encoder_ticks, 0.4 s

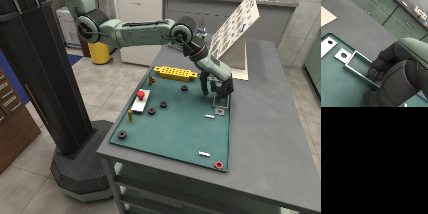R joints 1 16 86 4 -63 -6, 699 16 912, 4 0 -100, 100 7 4, 32, tips 19 30 149, 31 81 150, 8 82 150, -13 49 80. Torso joints 768. Camera 703 -604 1370, -24 70 -68, 94 34 1
2064,2228,3030,2089,1330,1984,32,19,30,149,31,81,150,8,82,150,-13,49,80,768

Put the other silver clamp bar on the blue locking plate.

2081,2173,3107,2101,1306,1966,33,20,30,149,31,81,150,8,82,150,-13,48,80,768
